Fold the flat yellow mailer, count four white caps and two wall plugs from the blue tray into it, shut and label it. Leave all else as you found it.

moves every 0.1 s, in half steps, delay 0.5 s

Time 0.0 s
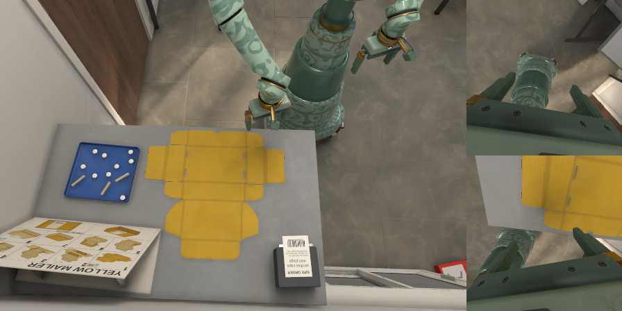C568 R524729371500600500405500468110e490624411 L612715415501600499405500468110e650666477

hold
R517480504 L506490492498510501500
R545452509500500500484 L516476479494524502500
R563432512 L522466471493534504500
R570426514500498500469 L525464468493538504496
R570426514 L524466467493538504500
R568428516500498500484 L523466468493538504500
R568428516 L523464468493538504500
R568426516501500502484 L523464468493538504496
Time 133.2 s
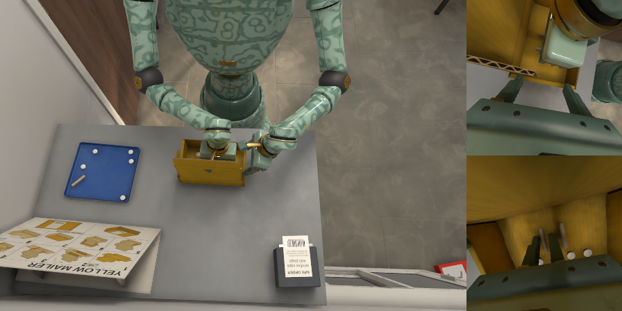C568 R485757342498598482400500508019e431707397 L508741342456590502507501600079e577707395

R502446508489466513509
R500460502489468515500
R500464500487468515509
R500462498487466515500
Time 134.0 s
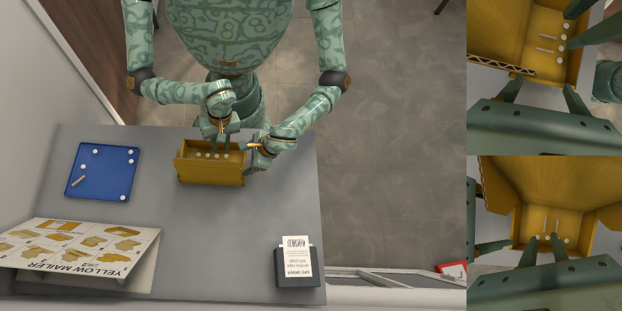C568 R488730349497595470406487469028e427702392 L508741342456590502507501600079e577708395

R499466490489468517509
R499466488489470519500e490462475
R499468486489472521508e490454471
R497468484489472521500
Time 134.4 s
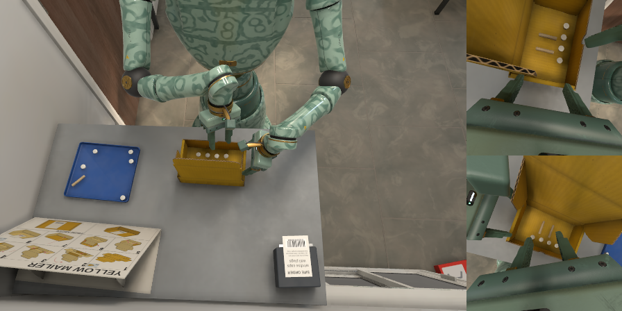C568 R488722349496591459418474449046e425698389 L508741342456590502507501600079e577708395

R499468482489470521509
R499468482489470523500
R499470480489472523508
R499470480491472521500
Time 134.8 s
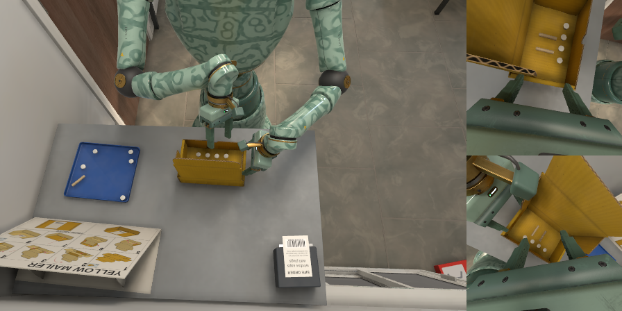C568 R488715348496587452433462436063e423691384 L508741342456590502507501600079e577707395

R499472480491472521508
R499476478489472521500
R498488474489472521509
R497514456489480515500
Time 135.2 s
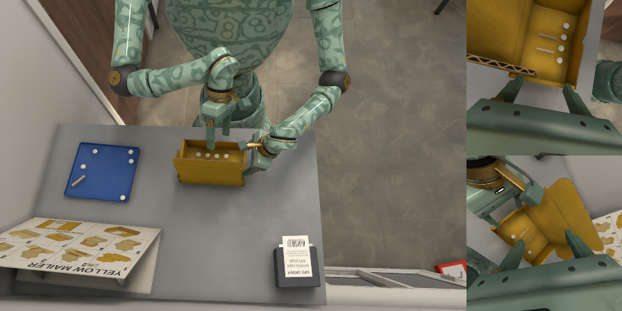C568 R487707345494581442458445427080e422685381 L508741342456590502507501600079e577708395

R496542438490490509500
R496560430
R496560434496500500475
R495540456496500498500
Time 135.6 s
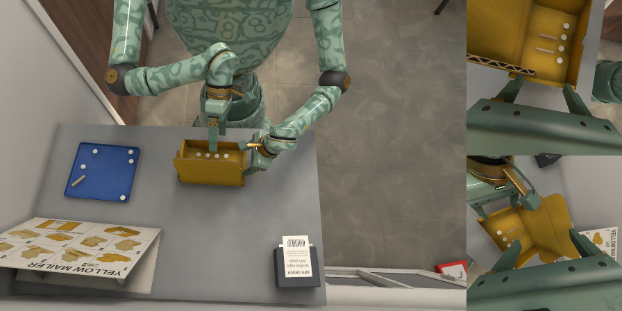C568 R487701341495576435483435426096e422681379 L508741342456590502507501600079e577708395

R499516480494500498460
R499508488494500498470
R499512478492500498460
R495524450480500501500
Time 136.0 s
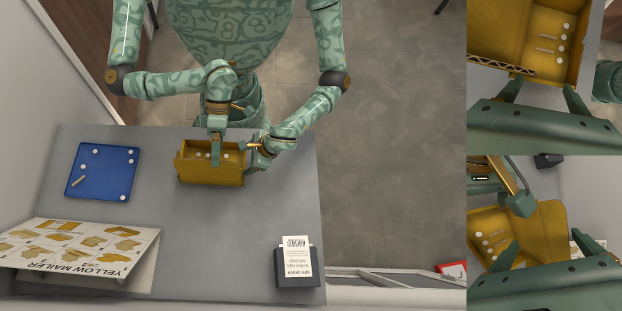C568 R487706332495572430496430429105e420683380 L508741342456590502507501600079e577708395

R493532422470500502497
R493542414464500502500e510500497
R493546420466500502500e516502499
R495534450478500501500
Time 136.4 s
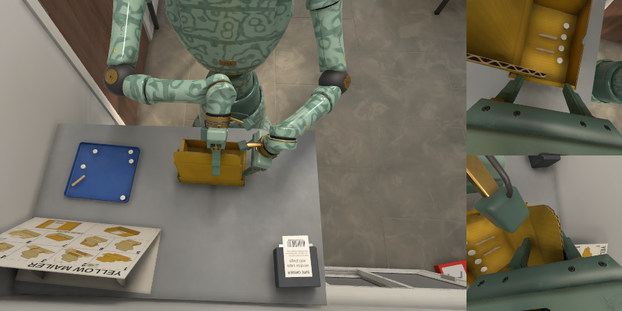C568 R486712324496568427496427432051e420684381 L508741342456590502507501600079e577707395

R497516480
hold
hold
R498500502504500498500
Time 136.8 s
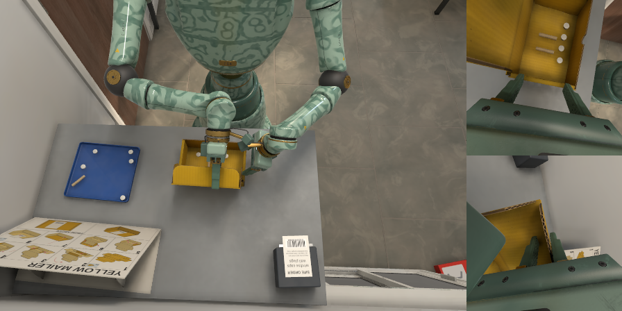C568 R486717311495554416497416446024e421684380 L508741342456590502507501600078e577708395

R499492510510500497533
R499482524518502497500
R500476538524502499540
R504466560526500498534
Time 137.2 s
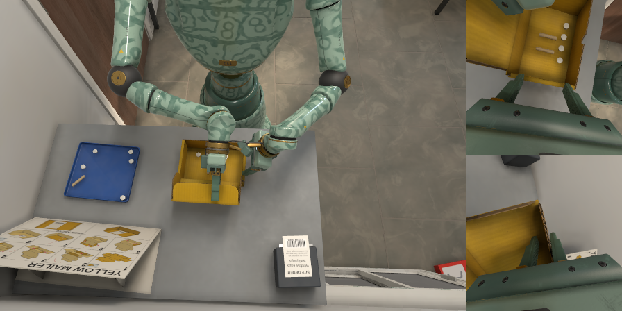C568 R485721305494546411498411454024e422684381 L508741342456590502507501600078e577707395

R504450574526500498535e492494498
R505438578526502498500e500490494
R504428570526502498494e511484489
R505420546530502498500e519468481
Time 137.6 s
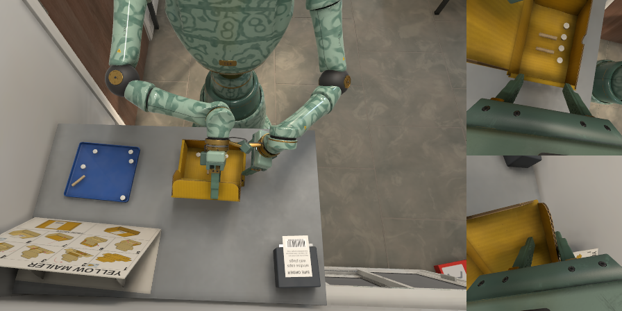C568 R485718308495552414497414449056e421683380 L508741342456590502507501600078e577707395

R503416512530500498475e525448474
R498444460524500499500e525456478
R495480418518502499497
R494504398514502499500
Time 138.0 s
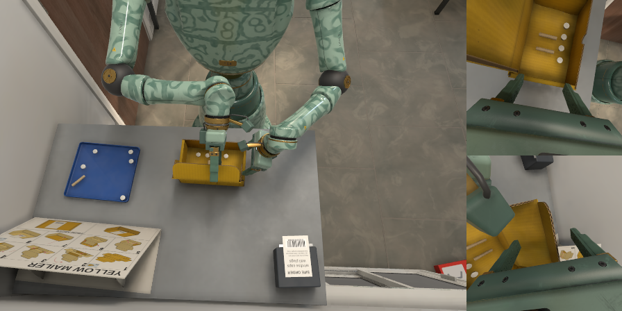C568 R486708323496566425496425434100e419682380 L508741342456590502507501600078e577707395

R494512402512500499496
R495526446512500499500
R498536498512500497500
R503530552512500497500
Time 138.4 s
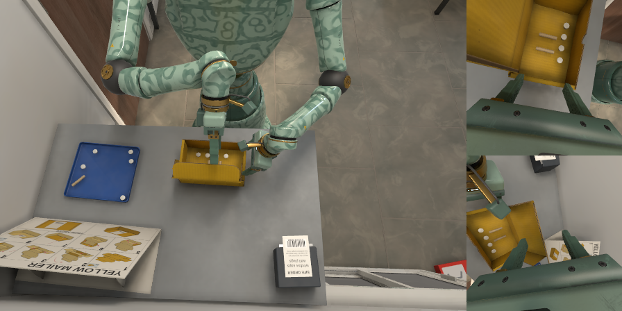C568 R486692326497579439496439421069e423674376 L508741342456590502507501600078e577707395

R505518586512500499500
R506522602512500499500
R506536600512500499500
R505546584510502499500
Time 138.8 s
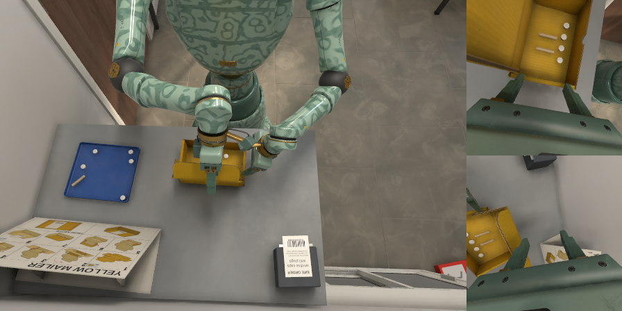C568 R485695308496585448495448415062e430671374 L508741342456590502507501600078e577708395

R504550568508502500500
R505554556508500500500
R505558550508500500500e495536518
R505558542508500500500e497540520
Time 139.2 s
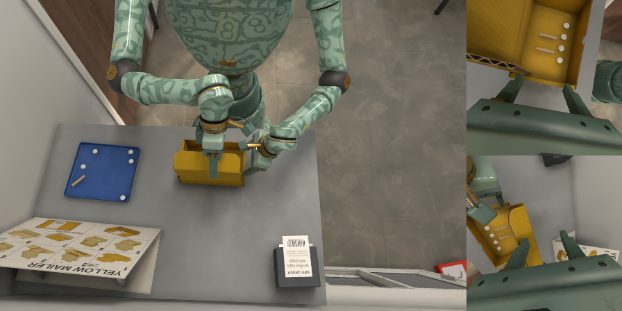C568 R486699324497589454495454411062e425675376 L508741342456590502507501600078e577708395

R502560534508500500500
R501558524508500500500 L498524504
R501556514510502499500
R500552506510502499500
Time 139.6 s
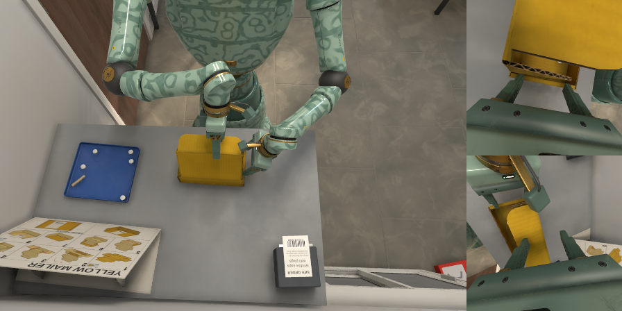C568 R487709340498591459494459409062e421679378 L508741342456590502507501600078e577708395

R500550500512500499500
R500548496512500499500
R500548494510500499500
R498548500510500499500
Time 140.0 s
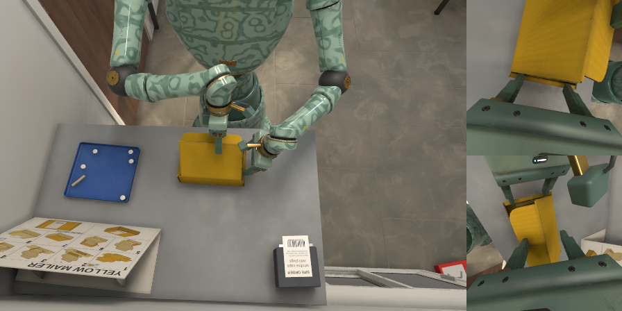C568 R488719348498593463495463407062e421687382 L508741342456590502507501600079e577707395

R498548508510500499500
R499538524
R502530538e495526520
R502536538
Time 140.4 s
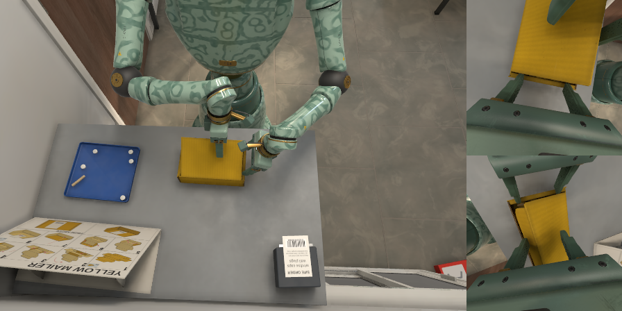C568 R488731350498596473494473404062e421692385 L508741342456590502507501600079e577707395

R502542526
R501530510
R500514502
hold
